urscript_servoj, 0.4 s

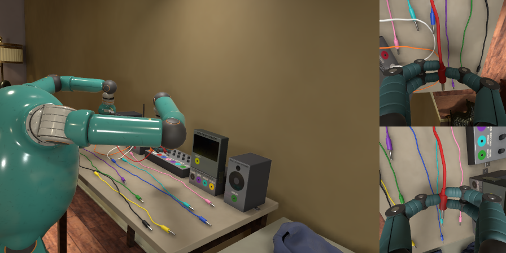R joints 81 55 -55 106 83 -91 73, 484 -136 168, 20 11 -97, 97 -14 18, 6, tips 0 -11 128, 12 11 129, -12 12 130. L joints 82 77 -64 110 93 -98 43, 421 316 167, -1 15 -99, -99 14 3, 6, tips 0 11 129, 12 -12 130, -12 -12 131. Torso joints 486. Base. Camera -238 -1085 554, 66 72 -22, 75 -65 9
servoj([1.4050, 0.9650, -0.9583, 1.8430, 1.4478, -1.5846, 1.2754]) # right
rq_move(244) # right
set_thumb([0.000, -0.011, 0.128]) # right
set_index([0.012, 0.011, 0.129]) # right
set_middle([-0.012, 0.012, 0.130]) # right
servoj([1.4344, 1.3489, -1.1234, 1.9217, 1.6262, -1.7176, 0.7525]) # left
rq_move(242) # left
set_thumb([0.000, 0.011, 0.129]) # left
set_index([0.012, -0.012, 0.130]) # left
set_middle([-0.012, -0.012, 0.131]) # left
set_torso([0.486])
set_base([0.000, 0.000, 0.0000])

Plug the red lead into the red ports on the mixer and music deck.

servoj([1.3614, 0.9416, -0.9024, 1.9155, 1.2983, -1.4287, 1.5129]) # right
rq_move(255) # right
set_thumb([0.000, 0.003, 0.118]) # right
set_index([0.012, -0.001, 0.123]) # right
set_middle([-0.012, -0.001, 0.122]) # right
servoj([1.4609, 1.3214, -1.1059, 1.8402, 1.6042, -1.7419, 0.3989]) # left
rq_move(255) # left
set_thumb([0.000, 0.001, 0.122]) # left
set_index([0.012, -0.002, 0.125]) # left
set_middle([-0.012, -0.001, 0.124]) # left
